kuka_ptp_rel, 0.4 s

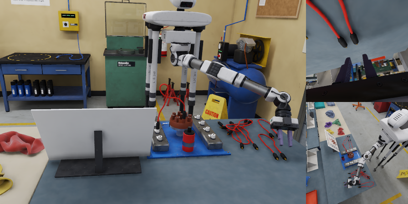R joints -16 90 -117 39 65 -64 -95, 968 340 74, 67 -20 -71, 27 96 -2, 29. Torso joints 675. Base. Camera 1870 -416 605, -93 14 -33, 14 99 4

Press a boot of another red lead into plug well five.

PTP_REL {A1 0.89, A2 -1.28, A3 -0.47, A4 1.41, A5 -2.02, A6 2.45, A7 0.74}
